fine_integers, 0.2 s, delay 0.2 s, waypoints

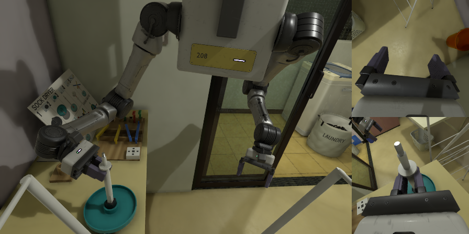R 411 -281 189, 7 93 -37, 100 -8 0, 18. L 195 198 69, 48 -12 -87, -42 -90 -11, 94. Base. Camera 777 -31 645, -84 -13 -53, -20 98 8
41135,-28145,18942,-15481,-14300,-10486,1810,19550,19778,6876,29525,-6926,8090,9400,0,0,0

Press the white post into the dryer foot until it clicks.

41114,-28168,16812,-15464,-14288,-10501,924,19583,19763,6971,29525,-6925,8091,9400,4,-11,3
